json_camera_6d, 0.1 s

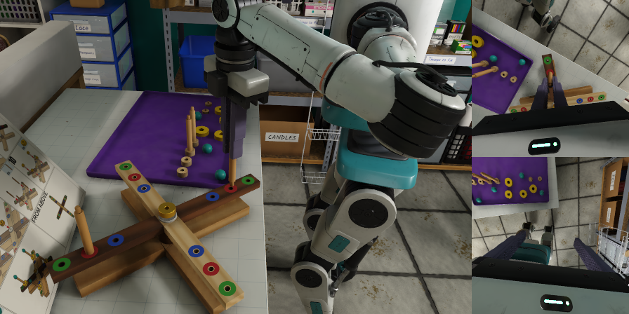R 155 -456 1049, -3 82 57, 30 -54 79, 128. L -6 -16 715, -3 82 57, 57 48 -67, 13. Base. Camera 568, 3 -82 -57
{"right": {"position": [0.155, -0.456, 1.049], "rotation": [-0.955, -0.194, 0.225, 0.296, -0.537, 0.790], "gripper": 0.128}, "left": {"position": [-0.006, -0.016, 0.715], "rotation": [0.824, -0.302, 0.480, 0.566, 0.484, -0.668], "gripper": 0.013}, "base": [0.000, 0.000, 0.000]}

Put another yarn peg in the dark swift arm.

{"right": {"position": [0.155, -0.456, 1.049], "rotation": [-0.955, -0.194, 0.225, 0.296, -0.537, 0.790], "gripper": 0.128}, "left": {"position": [-0.008, -0.015, 0.716], "rotation": [0.823, -0.302, 0.480, 0.567, 0.484, -0.667], "gripper": 0.012}, "base": [0.000, 0.000, 0.000]}
